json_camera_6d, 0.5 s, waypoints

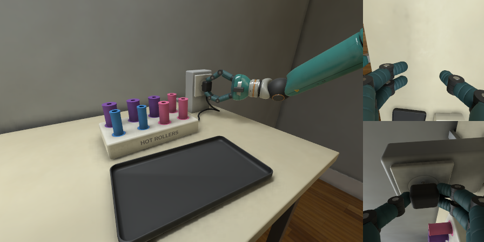R 108 -136 606, -87 -15 46, 4 93 37, 33, tips 0 -24 144, 12 26 146, -12 26 146. L -415 -5 55, 2 91 42, -54 -34 77, 46, tips 0 32 146, 12 -31 147, -12 -31 147. Base. Head -33 24. Camera 1037, 0 -91 -40
{"right": {"position": [0.108, -0.136, 0.606], "rotation": [0.487, -0.343, 0.803, 0.036, 0.927, 0.374], "gripper": 0.033, "thumb": [0.000, -0.024, 0.144], "index": [0.012, 0.026, 0.146], "middle": [-0.012, 0.026, 0.146]}, "left": {"position": [-0.415, -0.005, 0.055], "rotation": [-0.840, 0.238, -0.487, -0.542, -0.343, 0.767], "gripper": 0.046, "thumb": [0.000, 0.032, 0.146], "index": [0.012, -0.031, 0.147], "middle": [-0.012, -0.031, 0.147]}, "base": [0.000, 0.000, 0.000], "head": [-0.577, 0.418]}

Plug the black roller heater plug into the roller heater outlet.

{"right": {"position": [0.102, -0.140, 0.615], "rotation": [0.491, -0.342, 0.801, 0.034, 0.927, 0.375], "gripper": 0.018, "thumb": [0.000, 0.018, 0.119], "index": [0.012, -0.009, 0.130], "middle": [-0.012, -0.009, 0.130]}, "left": {"position": [-0.415, -0.005, 0.057], "rotation": [-0.840, 0.238, -0.487, -0.542, -0.342, 0.768], "gripper": 0.046, "thumb": [0.000, 0.032, 0.146], "index": [0.012, -0.031, 0.147], "middle": [-0.012, -0.031, 0.147]}, "base": [0.000, 0.000, 0.000], "head": [-0.577, 0.418]}
